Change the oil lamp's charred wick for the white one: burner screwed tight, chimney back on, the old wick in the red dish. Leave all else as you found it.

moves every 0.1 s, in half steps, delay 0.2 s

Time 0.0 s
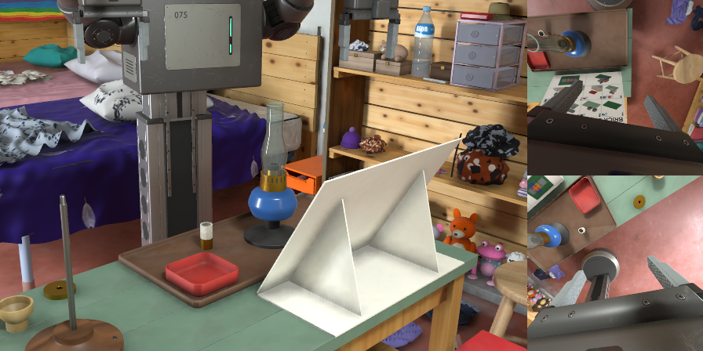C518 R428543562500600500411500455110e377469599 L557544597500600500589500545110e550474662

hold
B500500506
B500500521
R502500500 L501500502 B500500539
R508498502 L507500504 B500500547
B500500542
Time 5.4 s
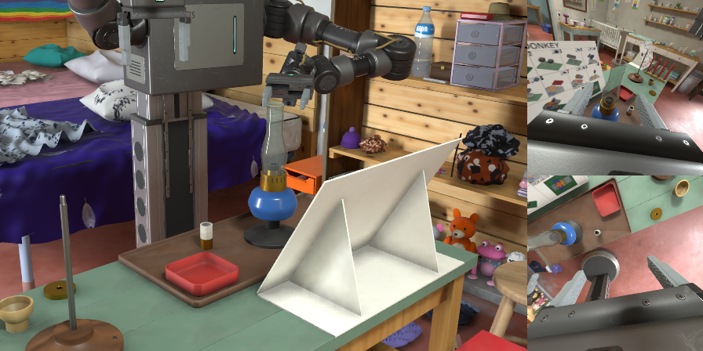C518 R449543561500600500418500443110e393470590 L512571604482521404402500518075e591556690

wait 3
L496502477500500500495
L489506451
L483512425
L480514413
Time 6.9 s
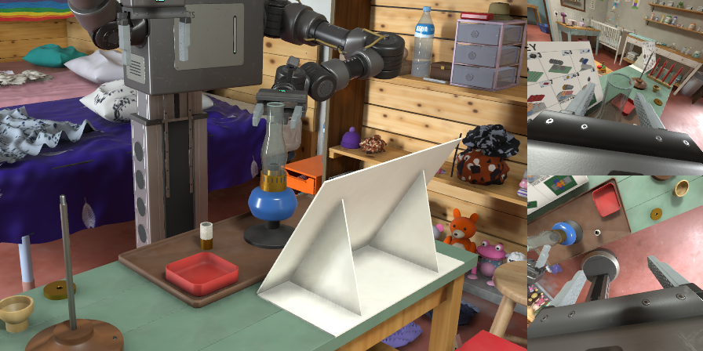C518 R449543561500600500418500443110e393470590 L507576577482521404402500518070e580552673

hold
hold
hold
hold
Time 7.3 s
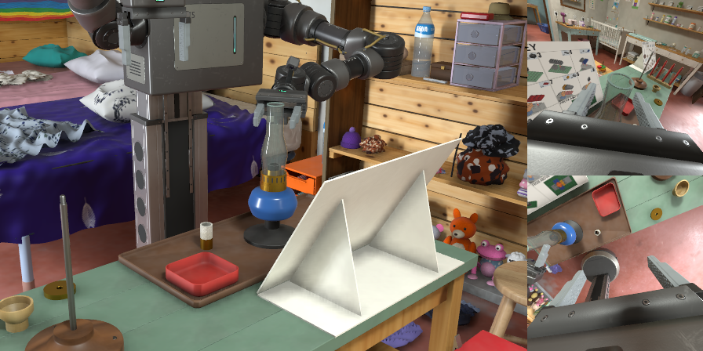C518 R449543561500600500418500443110e393470590 L507576577482521404402500518052e580552673

L500500500
hold
L500500500500500500492
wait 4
L500486500
L500472500e505470498
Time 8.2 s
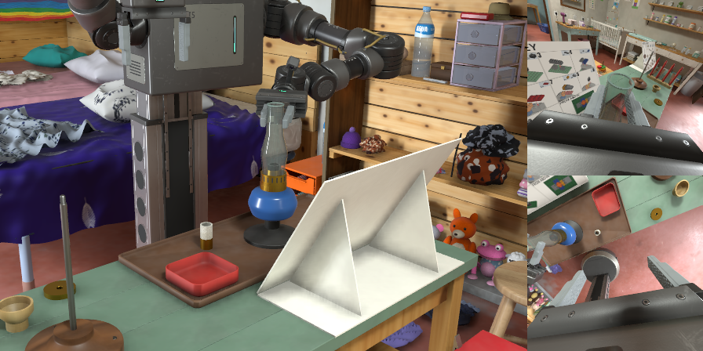C518 R449543561500600500418500443110e393470590 L507576577482521404402500518036e580552673

L500456500e506456496
L499448502e504450495
L499452502
L500466500
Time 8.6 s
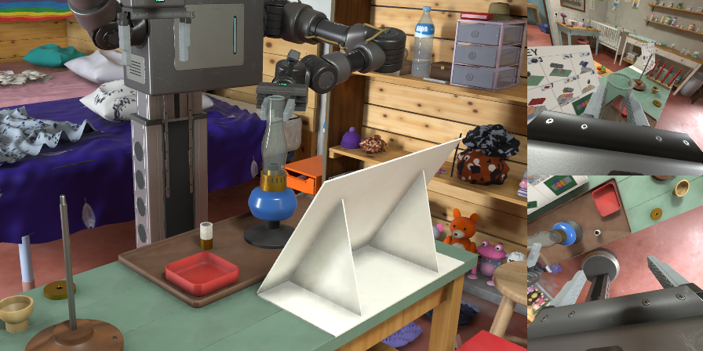C518 R449543561500600500418500443110e393470590 L507570577482521404402500518036e581544672

L500484500
L500494500
hold
hold
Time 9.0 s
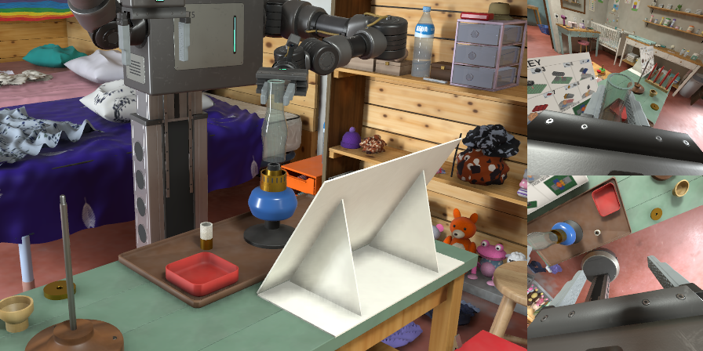C518 R449543561500600500418500443110e393470590 L507564577482521404402500518036e581540671

L522500510
L550504521
L578506532
L594510540
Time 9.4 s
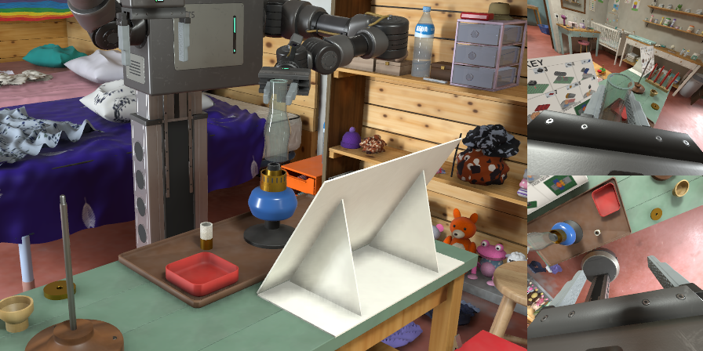C518 R448543561500600500418500443110e393470590 L511564579482521404402500518036e585541676

L598520541e553512591
L592536539e545522590
L577558534e529542575
L565580527e517556562
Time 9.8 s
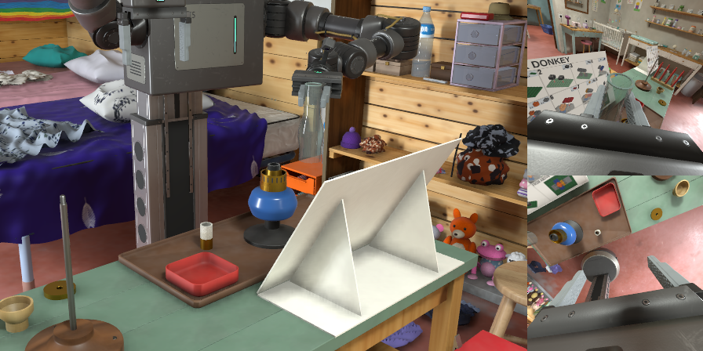C518 R449543562500600500418500443110e393470590 L531569587482521404402500518036e596544694

L548596520e504566544
L536600513e497564531
L528606511
L521598508
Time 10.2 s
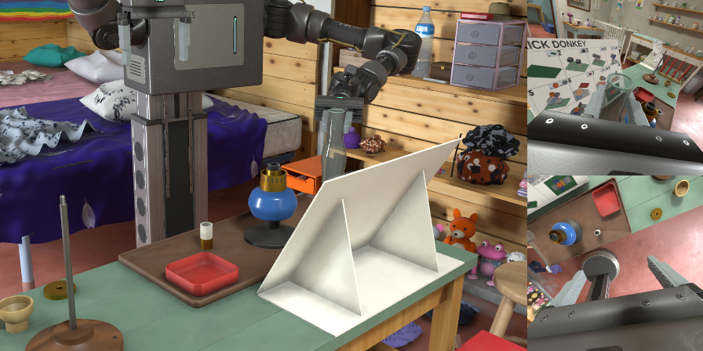C518 R449543561500600500418500443110e393470590 L543588592482521404402500518036e597556705

L511582506
L503564503
L498542499
L498528499
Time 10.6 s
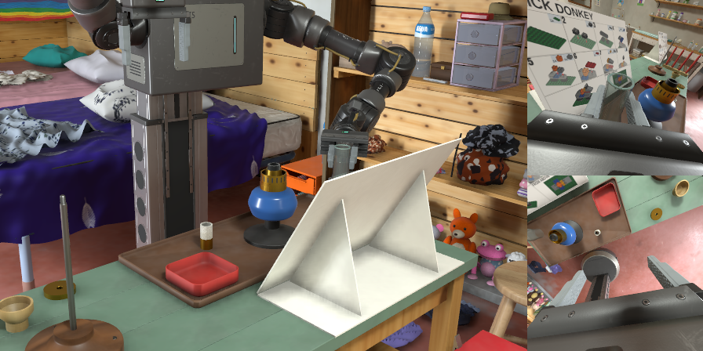C518 R449543561500600500418500443110e393470590 L546606593482521404402500518036e594568707

L499514502
hold
L500500500
hold
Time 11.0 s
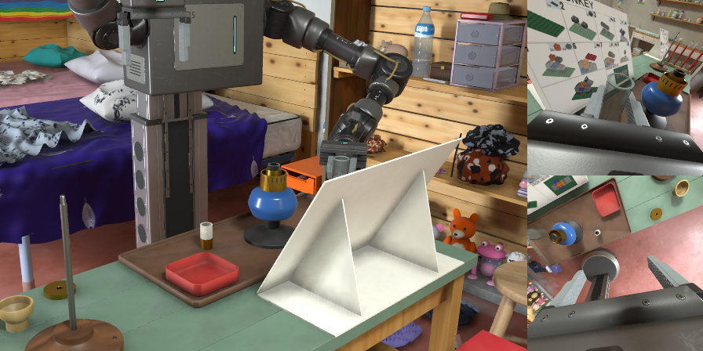C518 R449543561500600500418500443110e393470590 L545610593482521404402500518036e593571707

R502502501500500500466 L500500500500500500532
R519518507500498500500
R538536512500496500500 L500498504
R559554520500496500500 L506494524
R574566526500494500500 L509490548
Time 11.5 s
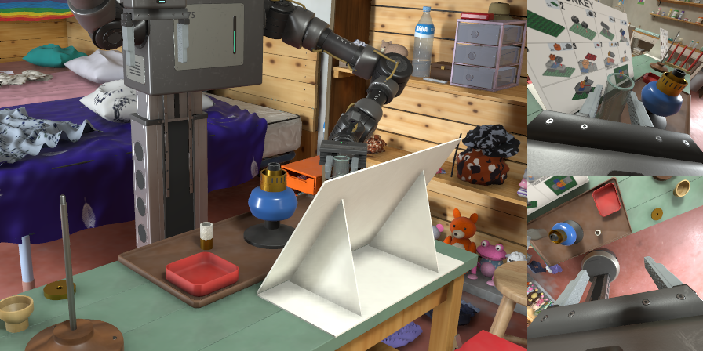C518 R451546562500600500419500442085e396471588 L545610593482521404402500518059e593571707

R581572529500492500500e569528477 L512490569e521486557
R581572529500492500500e572528480 L506492575e518488560
R581574529501494498500e577534482 L487504563e506506545
R579574528501494498500e577548478 L462522543e492530521
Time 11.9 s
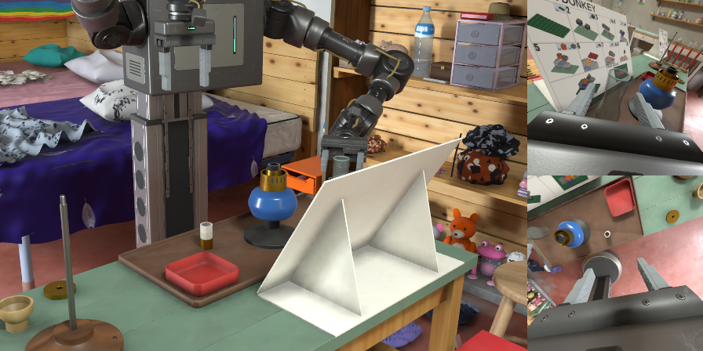C518 R467560567499600500421499438076e410477583 L547608604482521404402500518068e597568718

R578574525501492498500e577560478 L438542523e474554494
R581576524501492498500 L418558514498500499496e459574478
R580574526498494499500 L409564502
R581572529498494499500 L409562493497500501500
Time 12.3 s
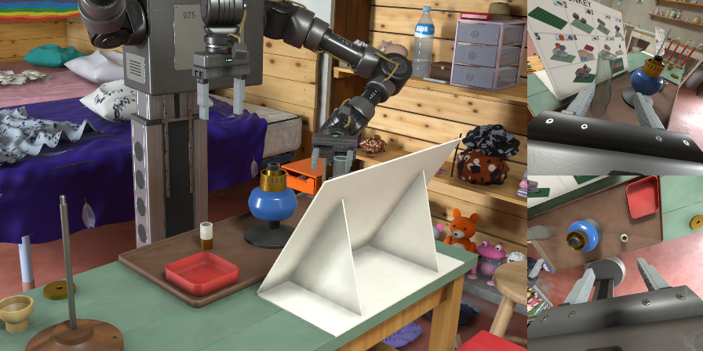C518 R484576573500600501425500434076e427488580 L538614613482521404402500518068e592578718

R577570527500492500500e580562505 L417552477496500500500
R570566524501492498500e571566504 L424544463494500500500
R555552519 L442534461493500502500
R536534512498498499500 L462522471
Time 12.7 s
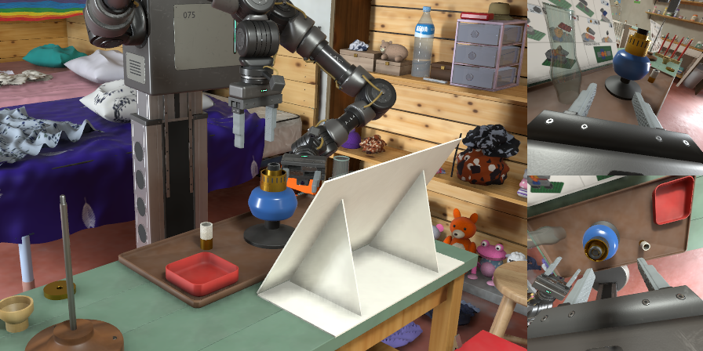C518 R501591579499600500428500430076e445501581 L519626610482518403402500518064e578595709

R519516507498498499500 L479510488
hold
hold
R498500499
